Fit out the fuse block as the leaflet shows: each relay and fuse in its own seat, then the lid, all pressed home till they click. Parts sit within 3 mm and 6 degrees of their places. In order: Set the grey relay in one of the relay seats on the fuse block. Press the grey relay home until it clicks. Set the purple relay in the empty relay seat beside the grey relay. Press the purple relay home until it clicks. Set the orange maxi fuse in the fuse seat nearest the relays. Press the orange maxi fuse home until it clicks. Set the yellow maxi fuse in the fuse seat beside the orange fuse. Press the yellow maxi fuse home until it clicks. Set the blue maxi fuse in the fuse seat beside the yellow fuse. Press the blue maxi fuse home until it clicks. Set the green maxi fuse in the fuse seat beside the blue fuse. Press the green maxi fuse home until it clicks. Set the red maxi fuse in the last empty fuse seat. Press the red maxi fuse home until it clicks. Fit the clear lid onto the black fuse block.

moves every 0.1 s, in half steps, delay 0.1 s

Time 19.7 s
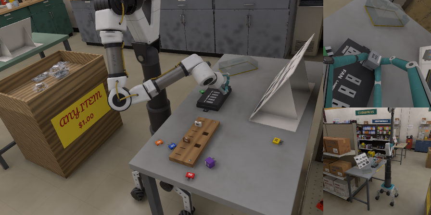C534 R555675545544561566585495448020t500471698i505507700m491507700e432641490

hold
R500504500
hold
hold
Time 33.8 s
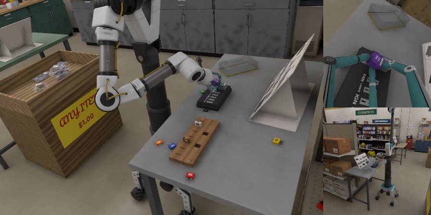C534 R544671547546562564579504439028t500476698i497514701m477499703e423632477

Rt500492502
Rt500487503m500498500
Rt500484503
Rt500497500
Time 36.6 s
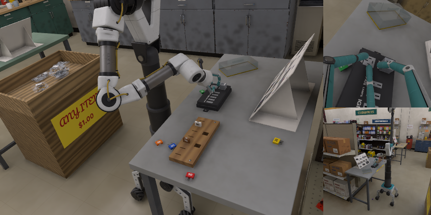C534 R544673548546562564578506438030t500471700i495509700m478491702e423633479

R496470517498498502500t500502500i528504500m498525497
R486450538496494504500t500495500i529507500m493525498
R473434567493488507500t500486500i520510500m486513500
R461430596489482511500t500484500i517509500m485508501
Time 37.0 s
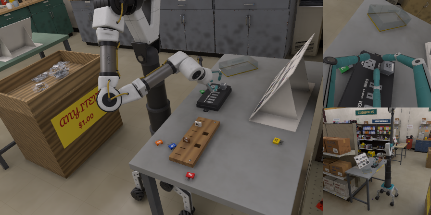C534 R544670550545563564579507438039t500473700i521512700m477514699e424633479

R452434619487476513500t500483500i516509500m485507501
R447442634485474516500t500486500i513507499m488506500
R444450640484472518500
R440456645484470518500
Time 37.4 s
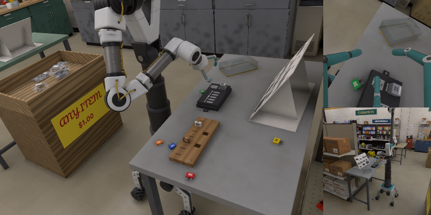C534 R538662563536568564583508445078t500454700i539522700m461523700e433637483

R440460647486470518500i501501500m499501500
R440464647486470518500
R439468649488470517500
R439472649488468517500
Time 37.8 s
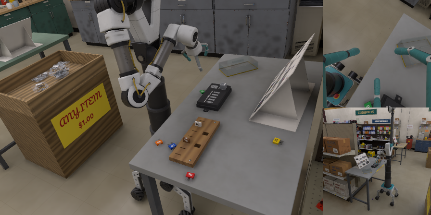C534 R527655588517576562590513459090t500449700i544526699m456526700e450642494

R439474649488468519500
R442478640488470517500
R448480628489472515500e597486585
R456486603493478513500e584478558
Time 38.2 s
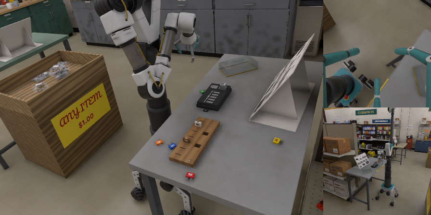C534 R517652608502581559594518472090t500449700i545526699m456526700e467644511

R467490576495484511500e564480538
R479494550497490506500
R487496527498494504500
R493498515
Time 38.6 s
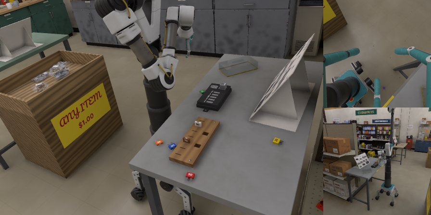C534 R510650624489583555595524482090t500449700i545526699m456526700e478641519

hold
hold
hold
hold
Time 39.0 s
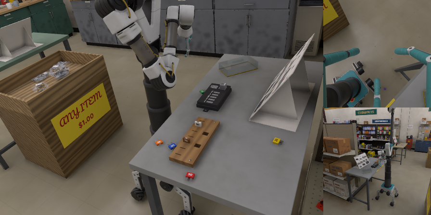C534 R509650625488583555595525483090t500449700i545526699m456526700e479641520

hold
R498500504
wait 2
R498500504 B499502500
B496508500
B491517500
B486526500
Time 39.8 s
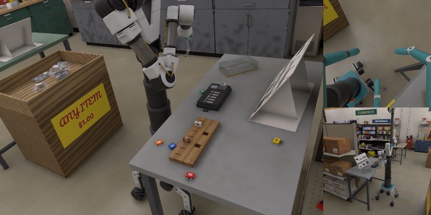C534 R509650626488583555595525483090t500449700i545526699m456526700e479641522

B481535500
B477542499
B474548499
B471553499
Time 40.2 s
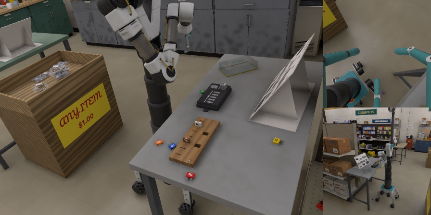C534 R511650642488583555595525483090t500449700i545526699m456526700e482640539

B469557500
B467559500
B466561499
B466562499
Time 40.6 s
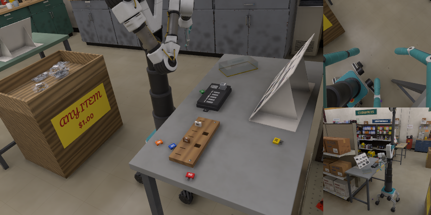C534 R514650669488583555595525483090t500449700i545526699m456526700e484641565

B467561499
B468558499
B470554499
B473549500
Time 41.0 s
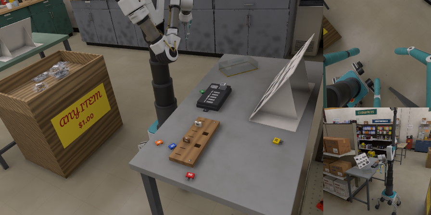C534 R517650698488583555595525483090t500449700i545526699m456526700e486641593

B477543500
B481536500
B485528500
B489519500
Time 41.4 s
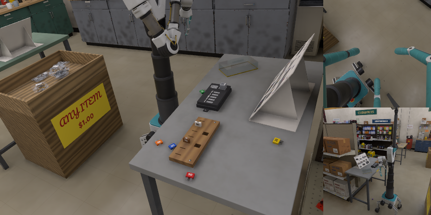C534 R519650720488583554595525483090t500449700i545526699m456526700e488641614

B494510499
hold
hold
hold
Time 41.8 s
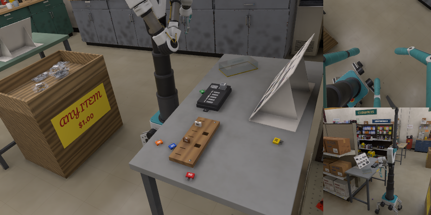C534 R520650725488583554595525483090t500449700i545526699m456526700e488641620

hold
hold
hold
hold
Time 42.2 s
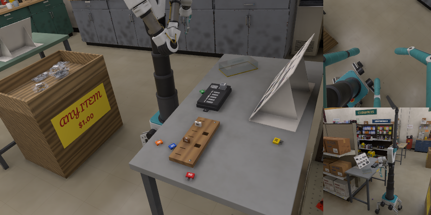C534 R519650724488583555595525483090t500449700i545526699m456526700e488641620

hold
hold
hold
R500502504
R500508504e500510500
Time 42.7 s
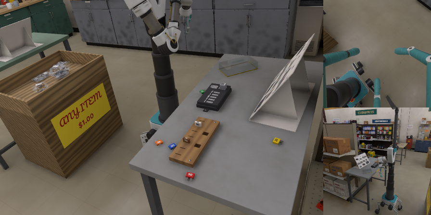C534 R519650725488583555595525483090t500449700i545526699m456526700e489641620

R498518504e500518500
R498526502e500528500
R498534502e500536500
R498544502e500546500
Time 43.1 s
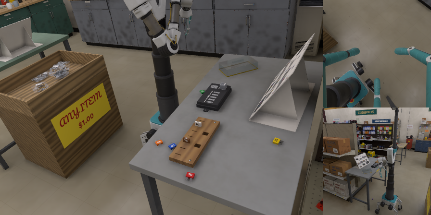C534 R519653725488583555595525483090t500449700i545526699m456526700e488643620

R498552502e500554500
R498560504e500558498
R500568504e496560496
R500568504e496560496
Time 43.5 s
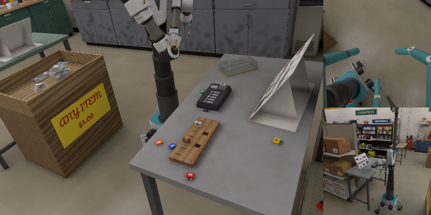C534 R519661725488583555595525483090t500449700i545526699m456526700e488650620

R500566502e496560498
R498560502e498560500
R498558502e500560500
R498558502e502560500
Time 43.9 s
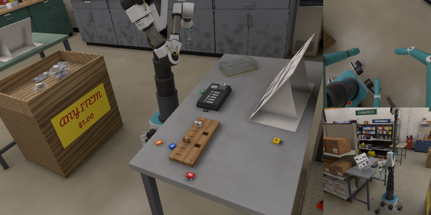C534 R519671725488583555595525483090t500449700i545526699m456526700e488659619

R498558502e502560500
R498560504e502560500
R500556504e502560502
R500558504e500560502
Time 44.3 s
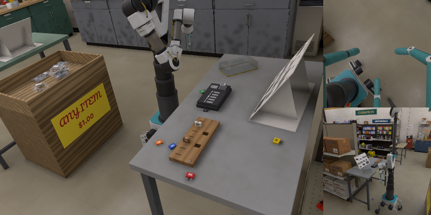C534 R519680725488583555595525483090t500449700i545526699m456526700e488669619

R500556502e500560502
R498556502e500560500
R498556502e502560500
R500556502e504560502
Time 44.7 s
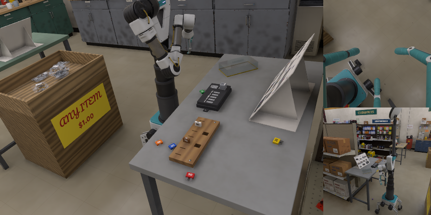C534 R519688725488583555595525483090t500449700i545526699m456526700e488678620

R500558502e502562502
R500558502e502562502
R500558504500500502500e502562502
R500556504e502562502
